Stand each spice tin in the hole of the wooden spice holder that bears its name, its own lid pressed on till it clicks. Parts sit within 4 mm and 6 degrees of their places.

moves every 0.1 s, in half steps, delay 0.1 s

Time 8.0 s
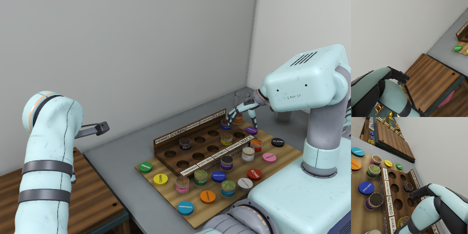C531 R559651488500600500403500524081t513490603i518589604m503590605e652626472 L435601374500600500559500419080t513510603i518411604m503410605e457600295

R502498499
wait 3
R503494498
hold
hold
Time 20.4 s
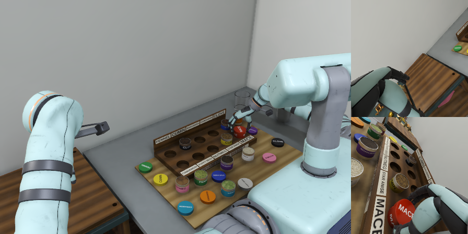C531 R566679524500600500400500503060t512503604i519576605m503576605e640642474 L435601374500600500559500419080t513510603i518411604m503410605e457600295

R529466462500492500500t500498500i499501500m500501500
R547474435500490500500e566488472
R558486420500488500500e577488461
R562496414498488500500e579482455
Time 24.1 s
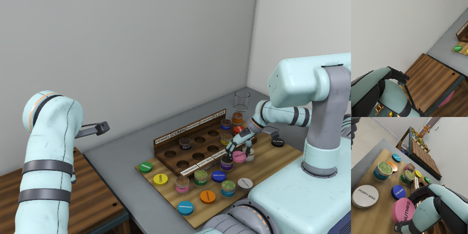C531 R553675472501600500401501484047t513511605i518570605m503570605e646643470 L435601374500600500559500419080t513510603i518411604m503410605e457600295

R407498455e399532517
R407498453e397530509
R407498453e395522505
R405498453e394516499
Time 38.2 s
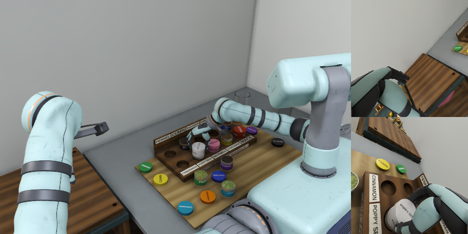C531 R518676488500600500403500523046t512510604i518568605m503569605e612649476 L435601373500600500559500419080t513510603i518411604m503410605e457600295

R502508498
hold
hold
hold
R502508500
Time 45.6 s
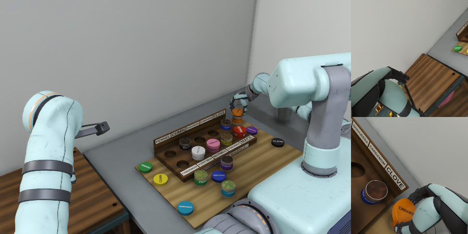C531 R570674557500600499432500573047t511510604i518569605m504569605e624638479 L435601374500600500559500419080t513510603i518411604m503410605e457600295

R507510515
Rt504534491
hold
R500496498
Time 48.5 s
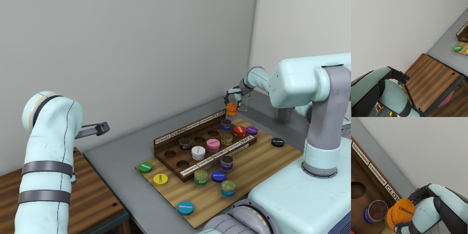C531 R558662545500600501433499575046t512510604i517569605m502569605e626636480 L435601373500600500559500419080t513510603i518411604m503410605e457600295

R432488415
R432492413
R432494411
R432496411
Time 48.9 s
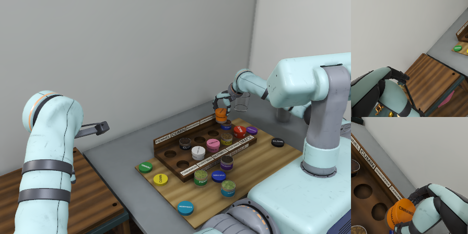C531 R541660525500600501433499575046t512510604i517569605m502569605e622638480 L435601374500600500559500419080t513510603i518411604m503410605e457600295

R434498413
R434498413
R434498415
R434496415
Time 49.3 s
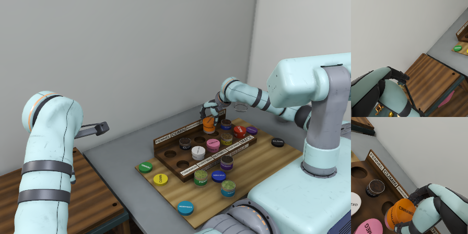C531 R528660508500600501433499575046t512510604i517569605m502569605e614638480 L435601374500600500559500419080t513510603i518411604m503410605e457600295

R434498413
R436506415
R438516418
R445534428
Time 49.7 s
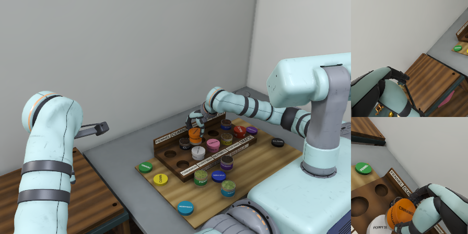C531 R513661489500600501433500575046t512510604i517569605m502569605e600639479 L435601373500600500559500419080t513510603i518411604m503410605e457600295

R454550441
R473550460
R491540481
R500522494
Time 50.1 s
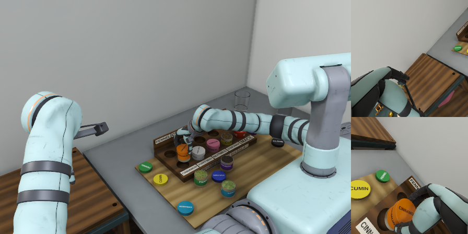C531 R502671476500600500433500575046t512510604i517569605m502569605e589645474 L435601373500600500559500419080t513510603i518411604m503410605e457600295

hold
R504496500500498500500
R502496500
hold
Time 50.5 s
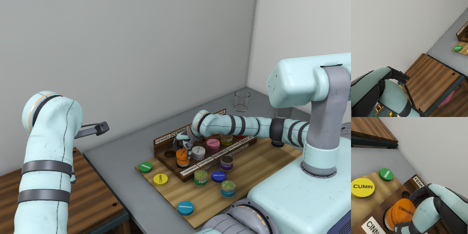C531 R502674476500600500433500574046t512510604i517569605m502569605e589646473 L435601373500600500559500419080t513510603i518411604m503410605e457600295

hold
R502504500
R500512502
R500516502
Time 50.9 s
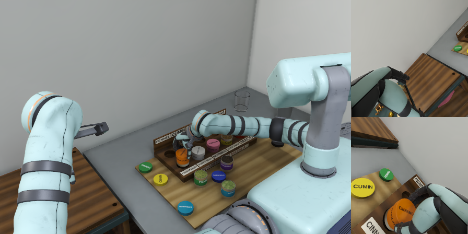C531 R501674476500600500433500574046t512510604i517569605m502569605e589646473 L435601373500600500559500419080t513510603i518411604m503410605e457600295

R502514500
R504508500
hold
hold
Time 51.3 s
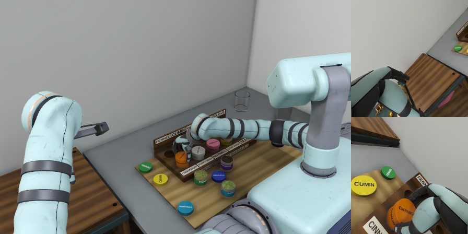C531 R501678476500600500433500574046t512510604i517569605m502569605e590648472 L435601373500600500559500419080t513510603i518411604m503410605e457600295

hold
R502508498
R502516498t502526495i500483498m501491499
R502512500t501509500i500494500m500497500
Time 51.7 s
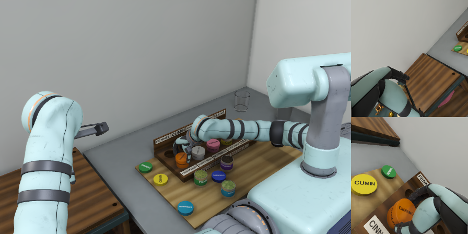C531 R501680476500600500433500574046t512510604i517569605m502569605e590649472 L435601373500600500559500419080t513510603i518411604m503410605e457600295

Rt500499500i500501500m500501500
Rt500499500
R504498500t500499500i500502500m500502500
R504494500t500499500i500502500m500502500
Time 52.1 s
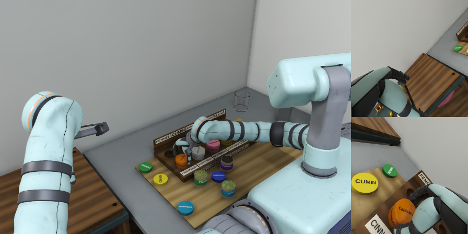C531 R501681476500600500433500574051t512507604i518570605m503570605e590649472 L435601373500600500559500419080t513510603i518411604m503410605e457600295

R502492500t500495500i500506500m500506500
R498482496t501492500i500508500m500508500
R491472489t501495500i500505500m501505500
R472474474t501498500i500501500
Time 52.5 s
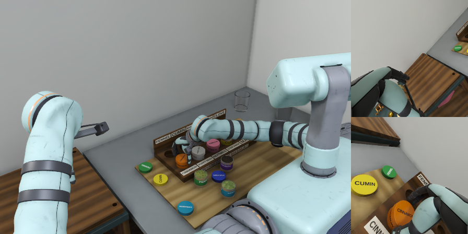C531 R500678475500600500433500574065t512500604i518578605m503577605e588648472 L435601373500600500559500419080t513510603i518411604m503410605e457600295

R451484457t500501500
R437498448
R435514447
R447530454
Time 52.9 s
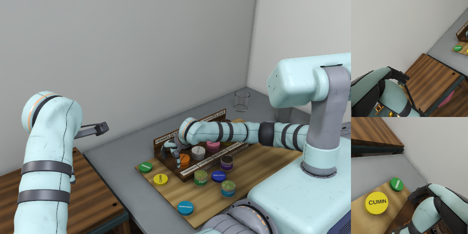C531 R489677466500600500433500574064t513501604i518577605m503577605e578647467 L435601373500600500559500419080t513510603i518411604m503410605e457600295

R460538465500502502500
R477538478
R493530489
R500516496
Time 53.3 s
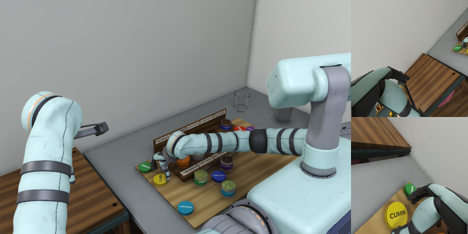C531 R480686460500600500433500575064t513501604i518577605m503577605e569650459 L435601373500600500559500419080t513510603i518411604m503410605e457600295

hold
hold
hold
R504510500t500506500i500494500m500495500
R504522502
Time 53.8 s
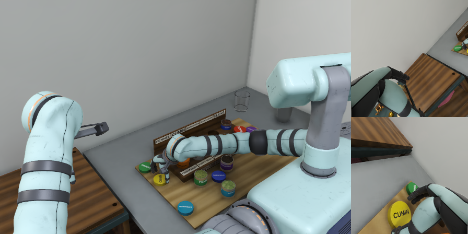C531 R480687460500600500433500575063t513501604i518577605m503577605e569650459 L435601373500600500559500419080t513510603i518411604m503410605e457600295

R502520500t500506500i500495500m500495500
R504512500t500505500i500496500m500495500
R504504500t500509500i500494500m500497500
Rt501521498i500486499m500494499
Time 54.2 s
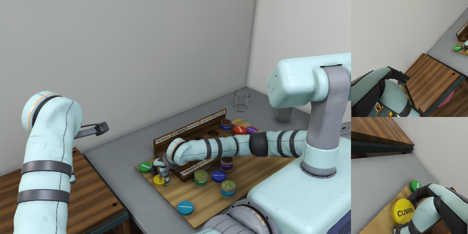C531 R480691460500600500433500575052t513507604i518572605m503572605e570652459 L435601373500600500559500419080t513510603i518411604m503410605e457600295

Rt502530494i499480497m500492498
Rt502524496i499483498m500493499
R502494500t502527495i499480497m500491499
R502476500t503532491i499476495m500488498
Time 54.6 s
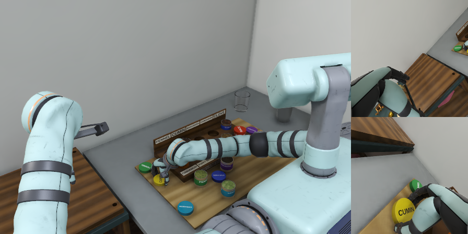C531 R480692460500600500433500575047t512510604i518570605m503570605e570652459 L435601373500600500559500419080t513510603i518411604m503410605e457600295

R504454500t503533491
R514430507t503534491i499476495
R527416516m501489498e512470529
R550434536
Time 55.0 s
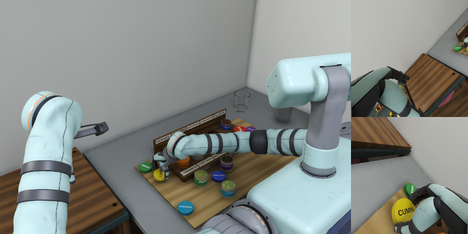C531 R482680461500600500433500575046t512510605i517569605m503569605e571647462 L435601373500600500559500419080t513510603i518411604m503410605e457600295

R573462553
R584482562
R586494564
R586500564
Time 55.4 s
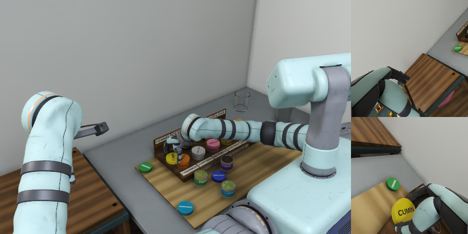C531 R497673473499600500433499575046t512510605i517569605m503569605e587648472 L435601374500600500559500419080t513510603i518411604m503410605e457600295

R586500562
R586498562
R586498562
R586498562
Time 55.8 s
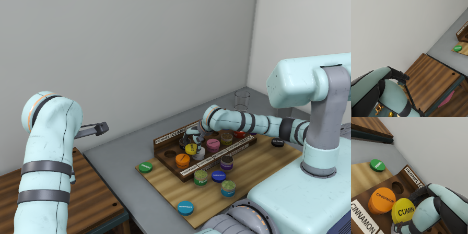C531 R513673485499600500433499575046t512510605i517569605m503569605e602648476 L435601373500600500559500419080t513510603i518411604m503410605e457600295

R586498564
R586498564500498500500
R586500562
R582500560
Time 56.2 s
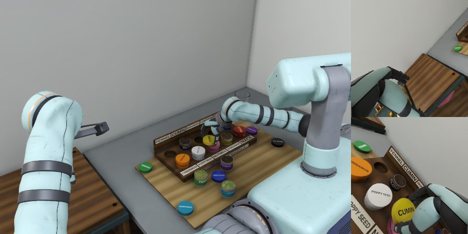C531 R534674501499600500433499574046t512510605i517569605m503569605e626645477 L435601373500600500559500419080t513510603i518411604m503410605e457600295

R574500555
R557504542
R538506527500502498500
R519504513
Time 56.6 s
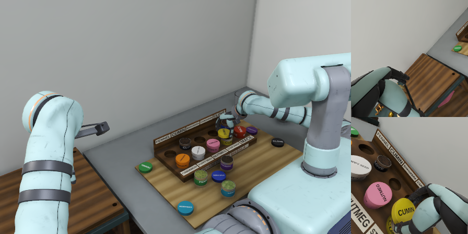C531 R549675512499600500433500574046t512510605i517569605m503569605e636642475 L435601374500600500559500419080t513510603i518411604m503410605e457600295

R506498502
hold
hold
R502498498
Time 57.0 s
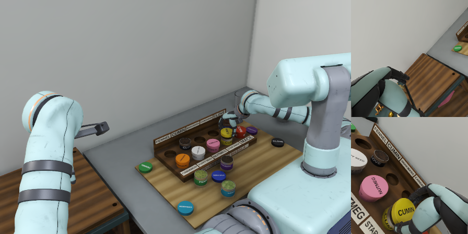C531 R550675513500600500433500574046t512510605i517569605m503569605e637642475 L435601374500600500559500419080t513510603i518411604m503410605e457600295

hold
hold
R500498496
hold
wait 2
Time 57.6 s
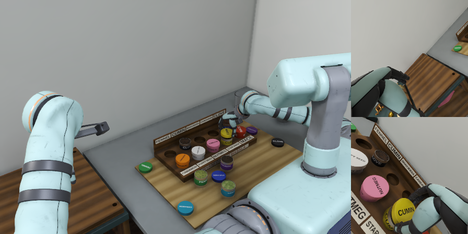C531 R550675513500600500433500574046t512510605i517569605m503569605e637642475 L435601374500600500559500419080t513510603i518411604m503410605e457600295

R504506500
R504514500
R502518498
R502520498
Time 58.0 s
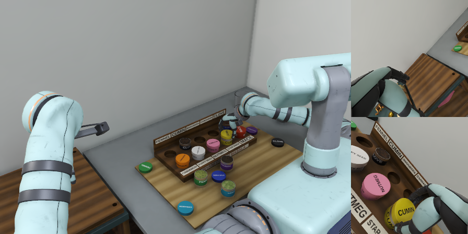C531 R550678513500600500433500574046t512510605i517569605m503569605e637644474 L435601374500600500559500419080t513510603i518411604m503410605e457600295

R502520500
R502518500
R502520498
R502526500
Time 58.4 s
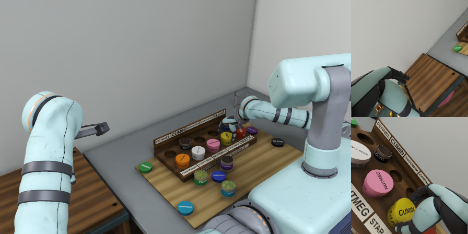C531 R550681513500600501433499574046t512510605i517569605m503569605e637645474 L435601373500600500559500419080t513510603i518411604m503410605e457600295

R502526500498498500500
hold
hold
R504526500
R504528500
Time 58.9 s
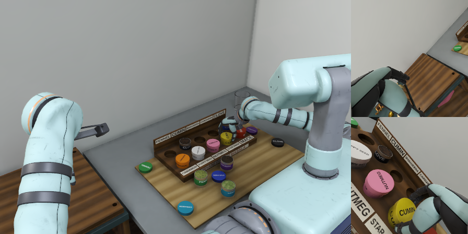C531 R550681512499600501433499574046t512510605i517569605m503568605e637646474 L435601373500600500559500419080t513510603i518411604m503410605e457600295

hold
hold
R502506500
R504482500
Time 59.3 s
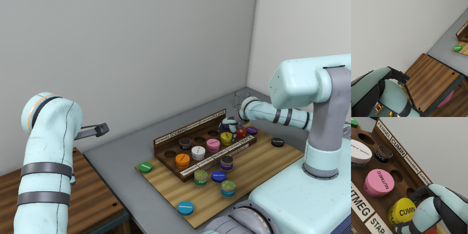C531 R550681513499600501433499574046t511510604i517569605m503569605e637646473 L435601373500600500559500419080t513510603i518411604m503410605e457600295

R504446496
R509414487
R525430454
R541464425
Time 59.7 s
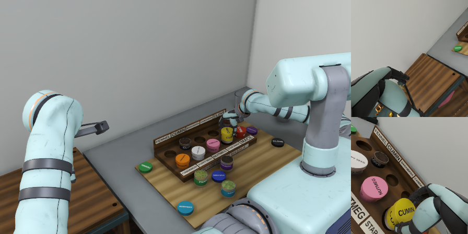C531 R551670511499600500433500574046t512510605i517569605m503569605e640638475 L435601374500600500559500419080t513510603i518411604m503410605e457600295

R548494413
R550518415
R543540425
R534552436
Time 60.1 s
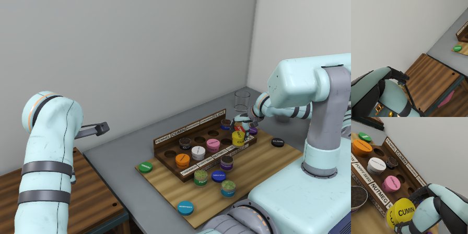C531 R560669494499600501433499574046t512510605i517569605m503569605e650635471 L435601373500600500559500419080t513510603i518411604m503410605e457600295

R521550459
R511538481
R505520492
hold
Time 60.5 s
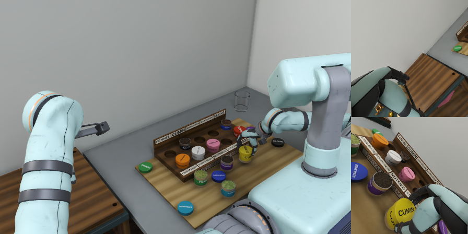C531 R565680485499600500433499574046t512510605i517569605m503569605e656638467 L435601373500600500559500419080t513510603i518411604m503410605e457600295

hold
hold
R502504498
R502512498t503526494i500482497m501492498
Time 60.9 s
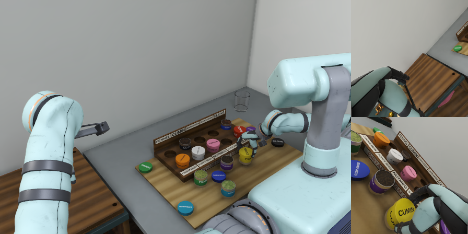C531 R565681485500600500433500574046t512510605i517569605m503569605e656639466 L435601374500600500559500419080t513510603i518411604m503410605e457600295

R502510500t501509500i500494500m500497500
Rt500499500i500501500m500501500
Rt500499500
R500498498t500499500i499502500m500502500
R500496498t500499500i500502500m500503500
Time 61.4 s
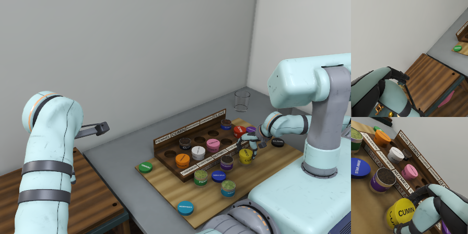C531 R565682485500600500433500574051t512507605i518571605m503570605e656640466 L435601373500600500559500419080t513510603i518411604m503410605e457600295

R500492498t500494500i500506500m500506500
R496482496500502498500t501491499i500507500m500508500
R489472489t501495500i500504500m500505500
R466468472500504500500m500501500
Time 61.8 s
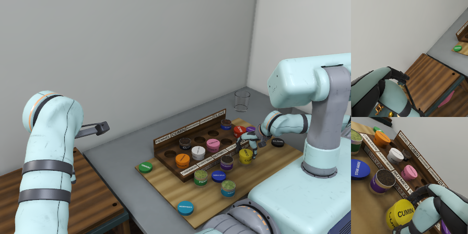C531 R565681485500600500433500574061t512503605i518576605m503576605e655640467 L435601374500600500559500419080t513510603i518411604m503410605e457600295

R445470456500506502500t501501500
R433480449500506500500
R428492445500506500500t500501500
R428502443500506500500e395542515
